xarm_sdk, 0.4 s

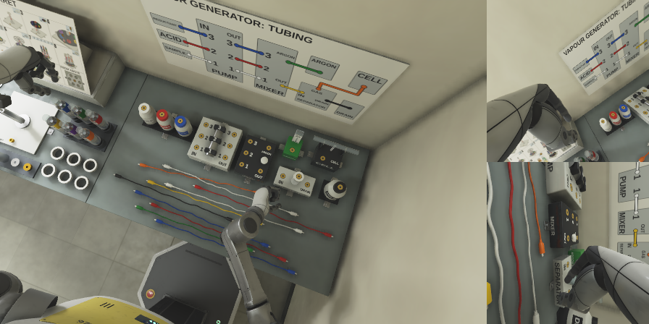R 540 -234 76, 26 -66 -71, 91 42 -6, 10, tips 15 32 134, 17 69 135, 7 47 80, -11 43 72. L 545 408 537, 0 0 -100, -100 0 0, 9, tips 16 -32 134, 17 -68 135, 7 -47 80, -11 -43 71. Base. Camera 372 -164 1231, 22 8 -97, 35 -94 0
right.set_servo_cartesian([540.1, -234.4, 75.8, -175.3, 44.8, 118.2])
right.set_gripper_position(85)
right.move_thumb(15.4, 31.6, 134.2)
right.move_index(16.7, 69.1, 134.9)
right.move_middle(6.9, 47.1, 80.5)
right.move_ring(-10.9, 43.3, 71.8)
left.set_servo_cartesian([544.9, 407.6, 537.4, 179.9, -0.1, -90.0])
left.set_gripper_position(76)
left.move_thumb(15.5, -32.1, 133.9)
left.move_index(16.6, -68.0, 135.4)
left.move_middle(6.5, -47.2, 80.1)
left.move_ring(-10.7, -43.0, 71.1)
base.move(0.0, 0.0, 0.0)

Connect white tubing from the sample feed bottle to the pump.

right.set_servo_cartesian([514.7, -291.2, 76.7, -176.2, 52.5, 99.4])
right.set_gripper_position(87)
right.move_thumb(15.0, 31.4, 134.6)
right.move_index(16.4, 69.9, 135.2)
right.move_middle(6.8, 47.4, 80.6)
right.move_ring(-10.9, 43.3, 71.9)
left.set_servo_cartesian([544.5, 407.5, 537.6, 179.9, -0.2, -90.0])
left.set_gripper_position(74)
left.move_thumb(15.2, -32.1, 133.9)
left.move_index(15.8, -68.5, 135.3)
left.move_middle(6.3, -47.0, 80.4)
left.move_ring(-10.5, -42.9, 71.2)
base.move(0.1, 0.2, 0.0)
